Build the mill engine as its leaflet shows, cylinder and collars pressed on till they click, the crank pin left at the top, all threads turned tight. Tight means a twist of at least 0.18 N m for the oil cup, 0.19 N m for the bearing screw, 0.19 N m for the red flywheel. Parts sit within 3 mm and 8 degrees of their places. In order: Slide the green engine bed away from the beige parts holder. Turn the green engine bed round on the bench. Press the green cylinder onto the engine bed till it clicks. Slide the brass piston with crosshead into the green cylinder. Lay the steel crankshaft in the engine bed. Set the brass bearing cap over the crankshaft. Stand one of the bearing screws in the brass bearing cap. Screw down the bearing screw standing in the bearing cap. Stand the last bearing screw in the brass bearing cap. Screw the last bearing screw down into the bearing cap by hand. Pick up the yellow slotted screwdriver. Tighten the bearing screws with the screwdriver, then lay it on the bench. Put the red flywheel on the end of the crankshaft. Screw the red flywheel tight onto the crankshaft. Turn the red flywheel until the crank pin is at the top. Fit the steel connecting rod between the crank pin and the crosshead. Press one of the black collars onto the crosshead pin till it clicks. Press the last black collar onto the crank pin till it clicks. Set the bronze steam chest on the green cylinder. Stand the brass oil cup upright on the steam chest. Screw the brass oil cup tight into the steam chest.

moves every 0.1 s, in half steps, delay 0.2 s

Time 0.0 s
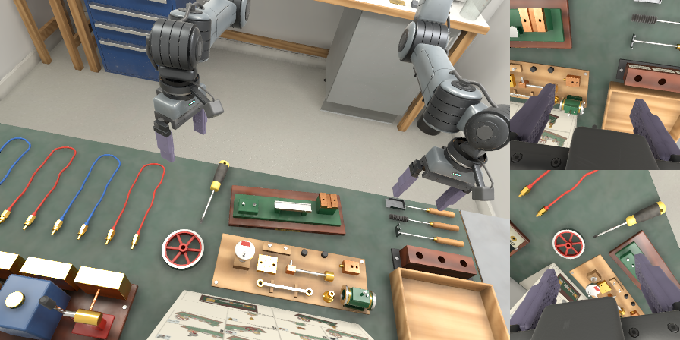C552 R479630360502600492552506585094e497597450 L610639341491599494597508478094e619595429

hold
B503497497
B510488488
B519477477
B527467467
B533459460
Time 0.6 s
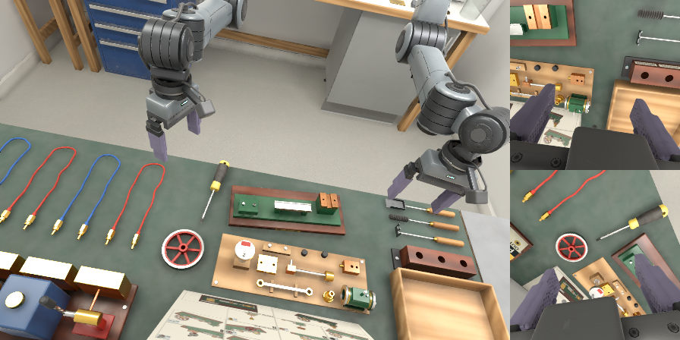C552 R473630360502600492554506584094e494597450 L603639338491599494597508476094e616595427

B536455456
B536454455
B534456458
B530462463
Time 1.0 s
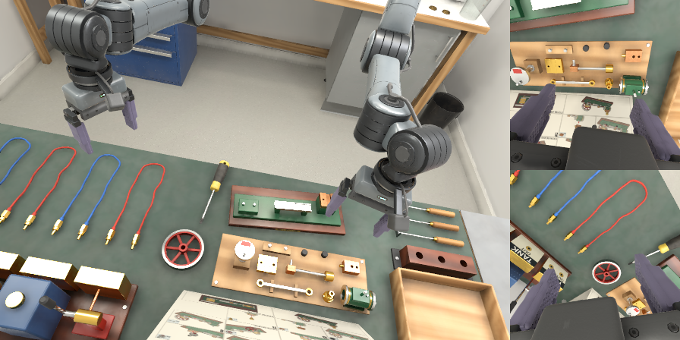C552 R436629360501600491564506577094e471597447 L563638322490599495593508464094e589595411

B524471471
B515482481
hold
hold
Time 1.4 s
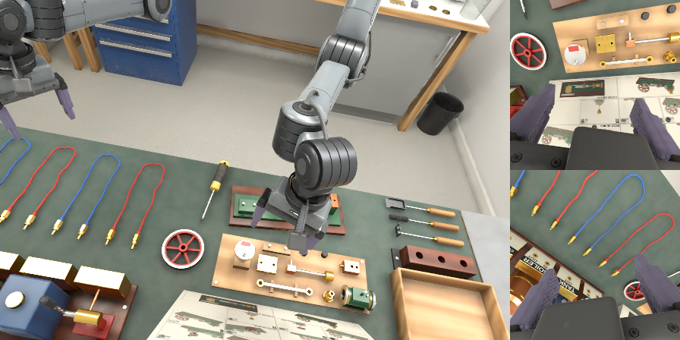C552 R405629365500600491572506570094e447597448 L527639314490599497589508455094e560595398

hold
hold
hold
hold
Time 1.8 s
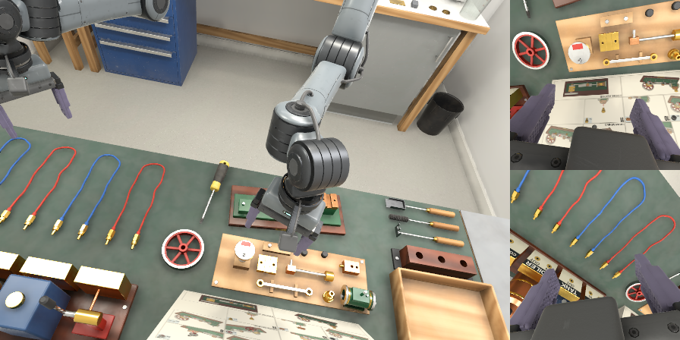C552 R405630365500600491572506569094e445597448 L527639314490599497589508454094e558595397

hold
hold
L503504497497506497500
L508510490491516490500
L515516484486528483500
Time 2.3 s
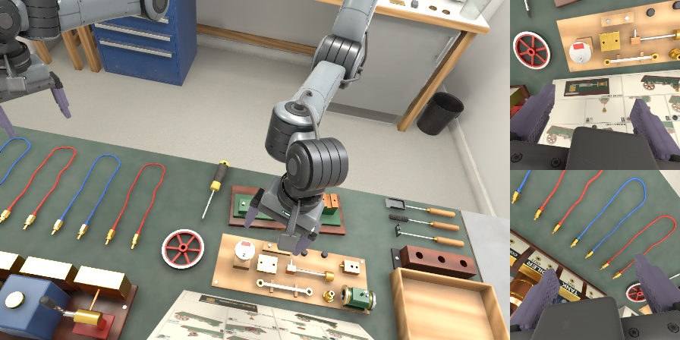C552 R405630365500600491572506569094e445597448 L526639314490599496588507454094e557595397

L517520477480542478500
L518524471474554471500
L512526464471568466500
L503524460467586459500
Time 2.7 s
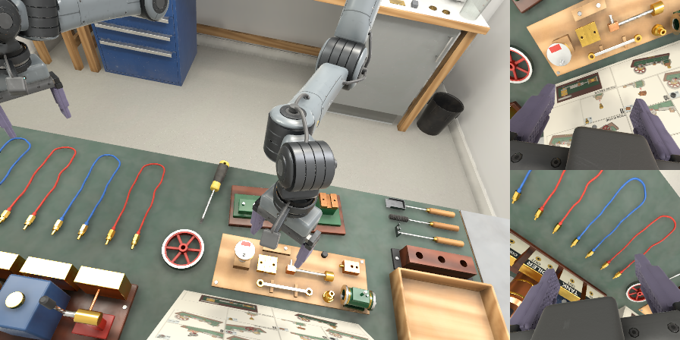C552 R405630365500600491572506569094e445597448 L530642310502599485573488433094e560596398

L487518456466604453500
L468512460469614450500
L450504471474616451500
L439500488478616454500e553496491
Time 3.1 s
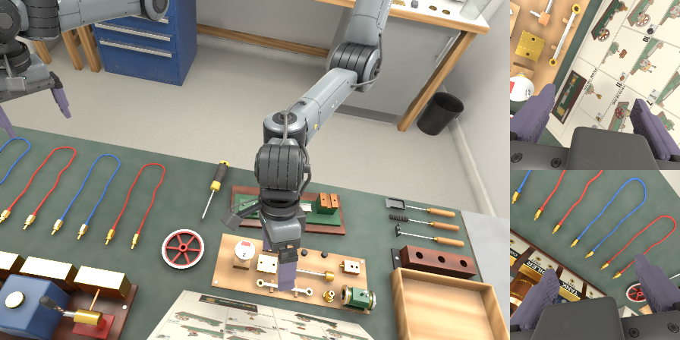C552 R405630365500600491572506569094e445597448 L529647301513589456505455411094e569598399

L440502506485614454500e556490486
L446506521489610453500e553484483
L456512538493606452500e553480479
L468524555496606451500e553478479
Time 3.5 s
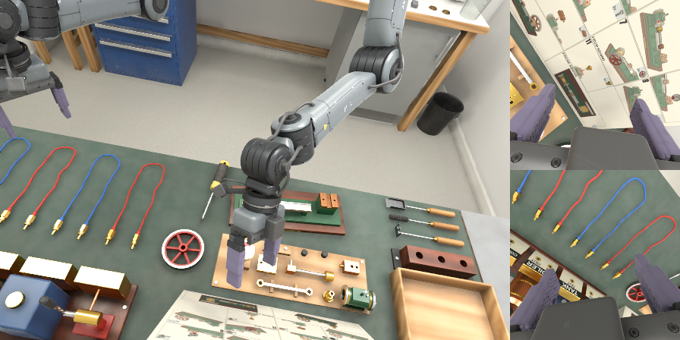C552 R405630365500600491572506569094e445597448 L516648299497579439423459451094e581596397

L486534571501604452500e553476479
L506542583505602453500e551474481
L527546592508598455500e548472484
L546548598510592456500e546472485
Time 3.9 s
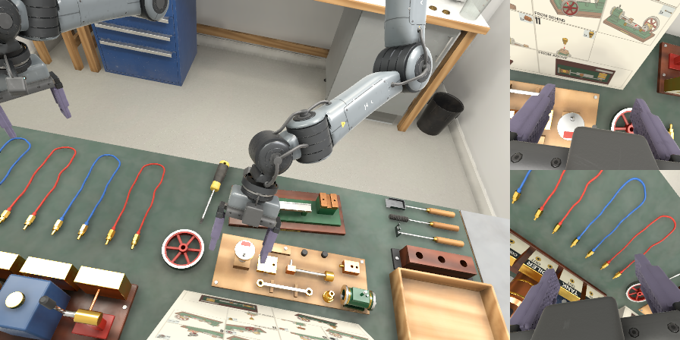C552 R405630365500600491572506569094e445597448 L511654313480583447404493526094e592592393

L563548598515584459500e542472486
L577542595517578461500e538472487
L584534591520570464500e535474490
L588526582522562470500e531476491
